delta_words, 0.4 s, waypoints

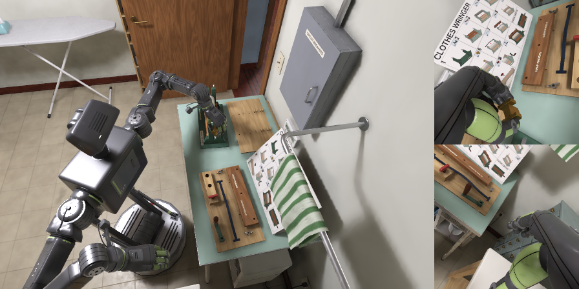R -206 920 180, 1 100 0, 96 -1 26, 96, tips 15 -12 123, 21 106 124, 4 106 125, -13 107 122, -28 104 102. L 18 992 788, 0 100 -2, -81 2 59, 26, tips 15 -27 124, 21 -68 126, 4 -68 126, -12 -61 122, -28 -63 110. Base. Camera 1212, 2 81 58, 100 -3 0

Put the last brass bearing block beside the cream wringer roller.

R right 0 cw 1 L right 20 up 50 away 90 tipaway 1 ccw 28 close 15t502476492i499515496m500510497r500500500l500500500 B500500500
